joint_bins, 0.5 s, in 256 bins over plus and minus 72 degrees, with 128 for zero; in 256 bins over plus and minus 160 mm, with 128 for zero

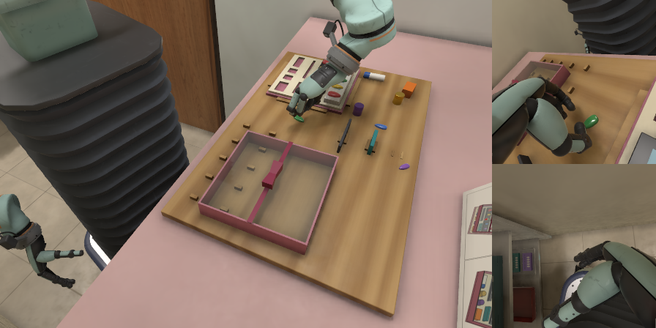R joints -28 13 -19 65 -143 1 -79, 136 -236 552, 67 57 -47, -5 -60 -80, 81, tips 13 -10 103, 18 89 104, 3 90 105. L joints 41 61 -58 82 136 -83 -57, 387 284 841, -19 3 -98, 15 99 1, 12, tips 14 -22 90, 15 -57 91, 5 -37 62. Torso joints 313. Base. Camera 661 -176 1255, -47 48 -74, 74 68 -2

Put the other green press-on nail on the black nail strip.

128 128 128 128 128 128 128 255 128 128 128 128 128 128 128 128 128 122 128 128 130 122 135 126 39 128 128 128 128 128 128 128 128 128 128 128 128 128
